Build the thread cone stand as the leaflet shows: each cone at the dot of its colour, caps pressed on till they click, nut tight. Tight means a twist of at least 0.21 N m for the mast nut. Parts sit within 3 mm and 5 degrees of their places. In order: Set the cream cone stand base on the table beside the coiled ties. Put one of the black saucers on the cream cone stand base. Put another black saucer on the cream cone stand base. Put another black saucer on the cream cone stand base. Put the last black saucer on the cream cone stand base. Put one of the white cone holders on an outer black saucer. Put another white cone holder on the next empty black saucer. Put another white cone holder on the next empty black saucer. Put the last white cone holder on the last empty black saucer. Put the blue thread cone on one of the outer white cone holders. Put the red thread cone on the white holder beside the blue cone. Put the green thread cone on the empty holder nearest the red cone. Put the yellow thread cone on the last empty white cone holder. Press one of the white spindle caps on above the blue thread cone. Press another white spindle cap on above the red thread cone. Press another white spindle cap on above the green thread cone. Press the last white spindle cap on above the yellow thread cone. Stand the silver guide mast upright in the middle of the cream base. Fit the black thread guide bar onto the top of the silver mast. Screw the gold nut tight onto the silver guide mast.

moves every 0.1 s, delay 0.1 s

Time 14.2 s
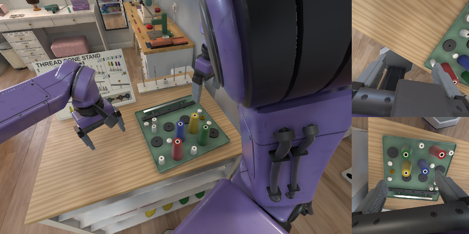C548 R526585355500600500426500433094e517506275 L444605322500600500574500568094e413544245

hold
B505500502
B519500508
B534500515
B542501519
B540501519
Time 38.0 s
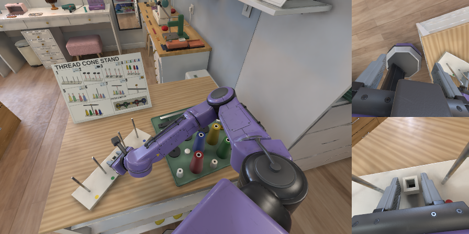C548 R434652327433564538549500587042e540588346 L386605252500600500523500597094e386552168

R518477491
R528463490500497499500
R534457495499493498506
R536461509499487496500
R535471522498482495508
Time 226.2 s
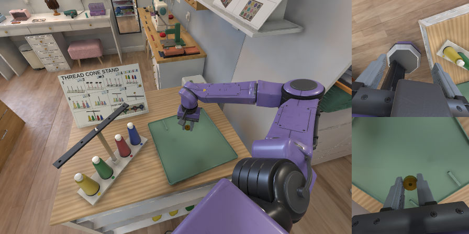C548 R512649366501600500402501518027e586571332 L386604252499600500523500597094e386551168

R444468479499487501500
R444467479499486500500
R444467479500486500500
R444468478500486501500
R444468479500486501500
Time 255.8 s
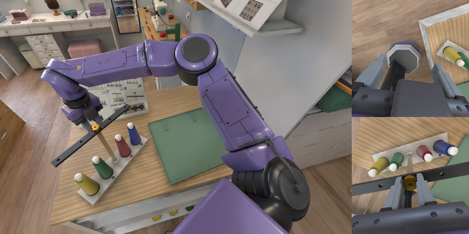C548 R429611335500600500565500576027e511543333 L386604252500600500523500597094e386552168

R499500500500567500500
R499500500500567500500
R500500500500567501500
R500500500500567501500
R500500501500567501500
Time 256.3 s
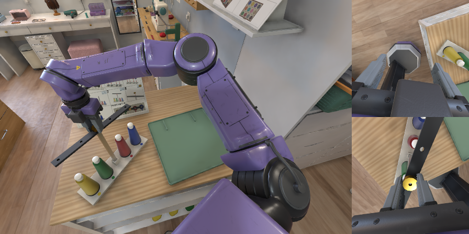C548 R428611335501600500599499484027e511543332 L386604252500600500523500597094e386552168

R500500501500568501500
R500500500500568501500
R500500500500567501500e500496498
R500500500500567500500
R500500500500563500500
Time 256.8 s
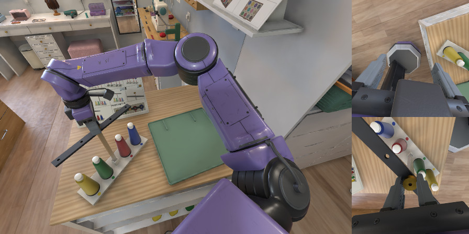C548 R429611335500600500537500407027e511543332 L386604252500600500523500597094e386552168

R500500500500545500500
hold
hold
hold
hold
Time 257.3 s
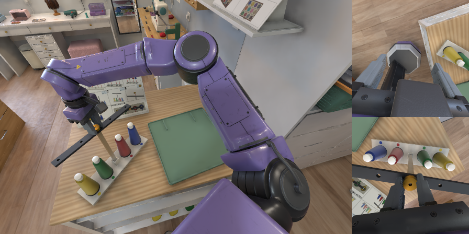C548 R429611335500600500478500402027e511542332 L386604252500600500523500597094e387551168

R500500500500500500510
R500500500500500500509
hold
hold
R500500500500497500500
R500500500500478500500
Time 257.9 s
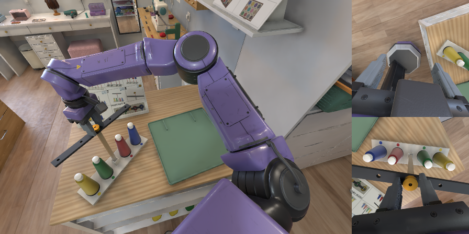C548 R428611335500600500478500402036e511542332 L386604252500600500523500597094e387551168

R500499500500456500500
R500499500500440500500
R500500500500435500500
R500500500500434500500
R500500500500434500500
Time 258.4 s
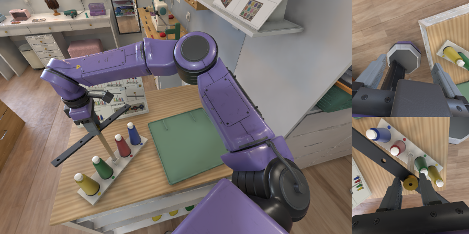C548 R428611335500600500539500408036e511542332 L386604252500600500523500597094e386551168

R500500500500433500500
R501500500500433500500
R501500500501433500500
R500500500500434501500
R500500500500434501500
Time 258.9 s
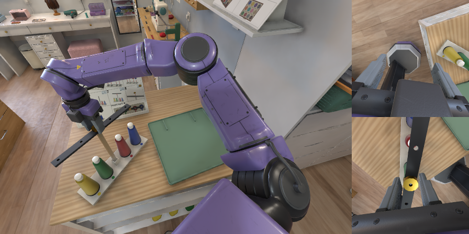C548 R429611335501600500599499485036e511543332 L386604252500600500523500597094e387551168

R500500500500434500500
R500500500501433500500
R500500500500433500500
R500499500500433500500
R500499500500434500500
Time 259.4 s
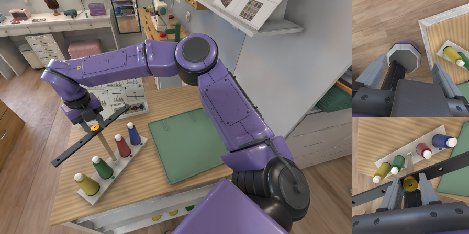C548 R428611335500600500564500576036e512544333 L386604252500600500523500597094e387551168

R500500500500434500500
R500500500500437500500
R500500500500456500500
R500500500500477500500
hold
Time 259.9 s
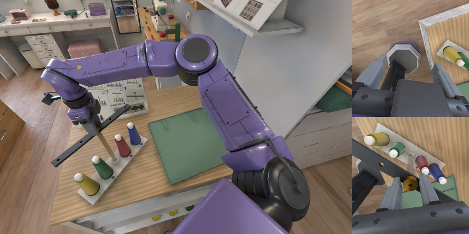C548 R428611335500600500476500597036e512544333 L386604252500600500523500597094e387551168

R501500500500499500464
hold
hold
hold
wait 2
R500500500500521500500
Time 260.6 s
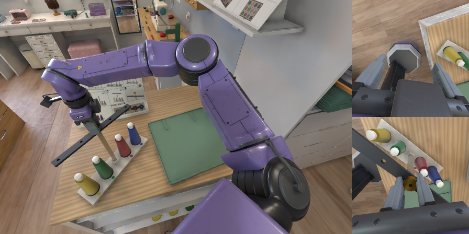C548 R429611335500600500470500596027e512544333 L386604252500600500523500597094e387551168

R500500500500542500500
R500500500500556500500
R500500500500560500500e499497498
R500500500500560500500
R500500500500561500500
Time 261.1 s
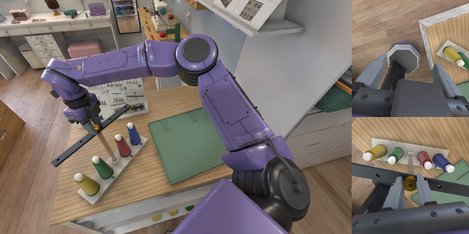C548 R428611335500600500527500596027e512544333 L386604252500600500523500597094e386551168

R500500500500561500500
R500500500500561500500
R500500500500561500500
R500500500500561501500
R500500500500561501500
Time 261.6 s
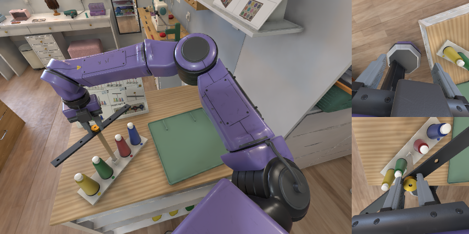C548 R428611335500600500594499535027e511543332 L386604252500600500523500597094e386551168

R500500500500558501500
R500500500500546501500
R499500500500532500500
R499500500500521500500
R499500500500517501500
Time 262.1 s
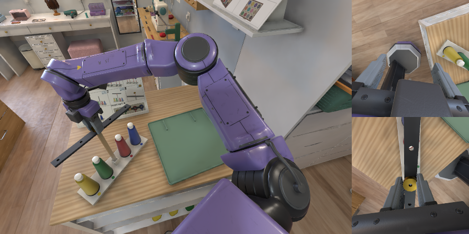C548 R429611335501600500591500460027e511543332 L386604252500600500523500597094e386551168

R500500500500516501500
R500500500500516501500
R500500500500516501500
R500500500500517501500
R499500500500517500500
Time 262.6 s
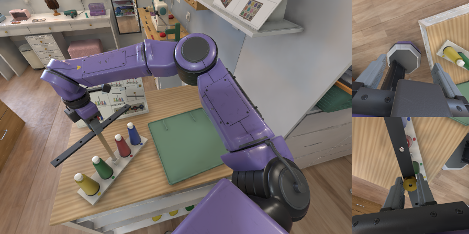C548 R429611335500600500578500438027e511543333 L386604252500600500523500597094e386551168

R499500500500516500500
R499500500500513500500
R500500500500510500500
R500500500500507500500
R500500500500506500500
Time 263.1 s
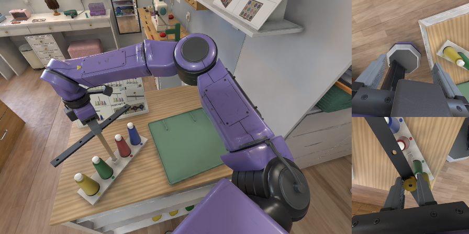C548 R428611335501600500564499423027e511543332 L386604252500600500523500597094e386551168

R500500500500499500500
hold
hold
hold
hold
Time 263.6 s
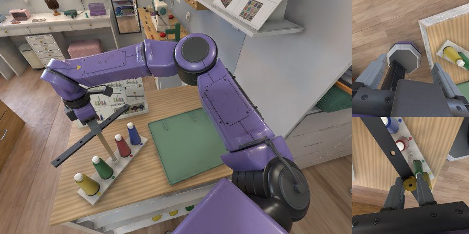C548 R428611335501600500563499422027e511543332 L386604252500600500523500597094e386551168

R500500500500498500500
R500500500500497500500
R500500500500496500500
R500500500500496500500
R500500500500497500500
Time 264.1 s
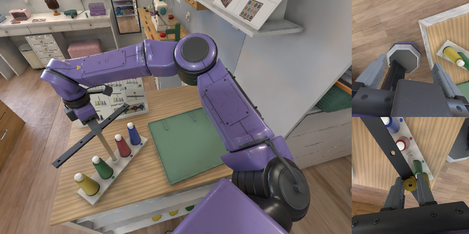C548 R428611335501600500566499425027e511543332 L386604252500600500523500597094e386551168

hold
hold
R500500500500499500523
hold
R500500500500500500500
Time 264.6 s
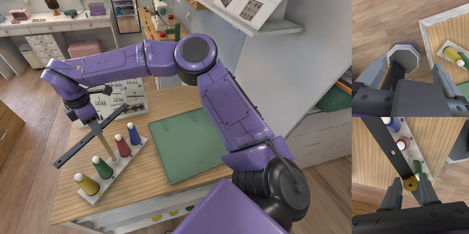C548 R428611335501600500567499426049e511543332 L386604252500600500523500597094e386551168

hold
R501498500
R501488499
R503476499501500501500
R510467494503500505500
R519467489505500510500
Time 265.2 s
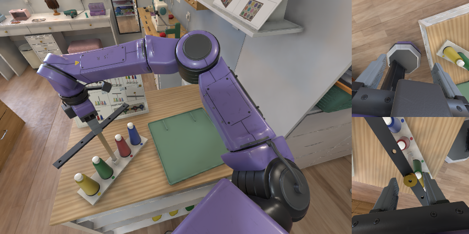C548 R429606335500600500567500426050e512542332 L386604252500600500523500597094e387551168

R529473485507500514500
R535482483508500516500
R537487481509500517500
R536490481509500517500
R530492482508500515500
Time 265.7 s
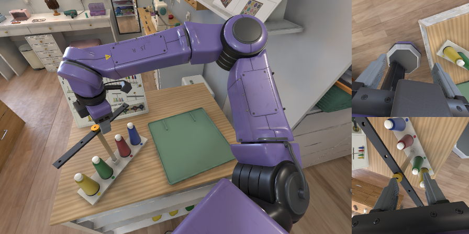C548 R442596328477597512564524427050e534536336 L386604252500600500523500597094e386551168

R524494485506500512500
R514496491
hold
R501500499
hold
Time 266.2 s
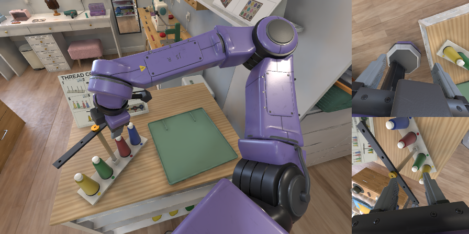C548 R450594323464592519560538429050e549537336 L386604252500600500523500597094e386552168

hold
R501500500
hold
hold
hold
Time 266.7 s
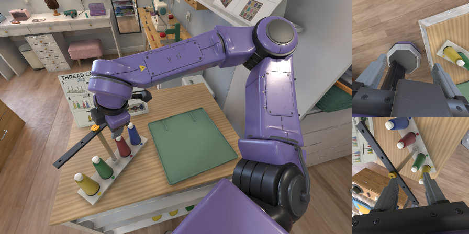C548 R450594323465592519560537429050e550537336 L386604252500600500523500597094e386551168

hold
hold
hold
hold
hold
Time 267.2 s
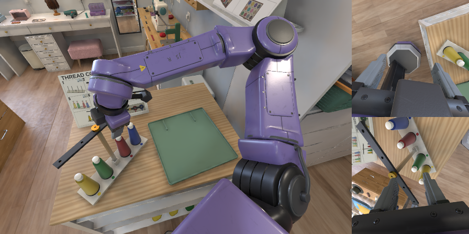C548 R450594323465592519560537429050e550537336 L386604252500600500523500597094e386551168

hold
hold
hold
hold
hold
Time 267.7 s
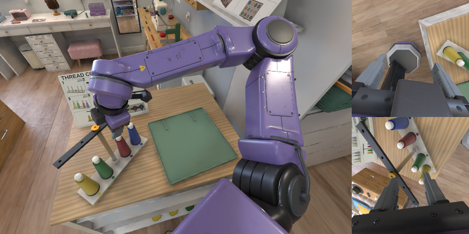C548 R450594323465592519560537429050e550537336 L386604252500600500523500597094e386551168

done
